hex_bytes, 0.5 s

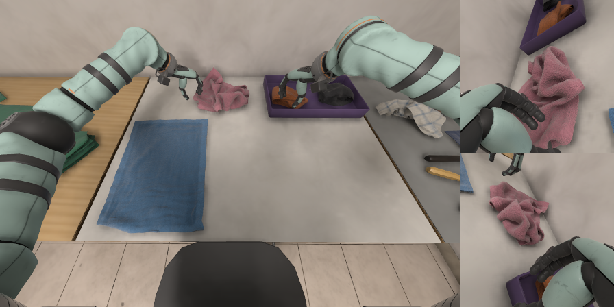R 178 312 386, 0 100 0, -52 0 86, 37, tips 13 14 104, 18 64 105, 3 64 105. L -136 364 478, 0 100 -1, -78 0 -62, 35, tips 13 -15 104, 18 -63 105, 4 -63 105. Base. Head 0 45. Camera 1264, 0 85 52, 100 0 0

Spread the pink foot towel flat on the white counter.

7FC7FF80180080080088E80080080080080080080080080079169C9C2803800891905800800800800800800800800800800800800800800
